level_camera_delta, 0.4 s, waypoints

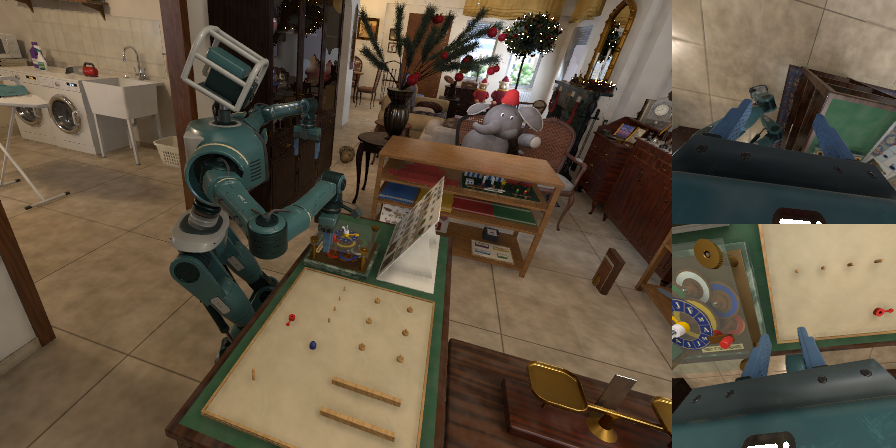R 24 574 930, 1 100 0, -19 0 -98, 38. L -92 474 1522, 0 100 -1, 95 0 -31, 86. Base. Camera 714, 4 47 88, 100 -9 0

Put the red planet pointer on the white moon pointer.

R462520415499444500500 L500500500
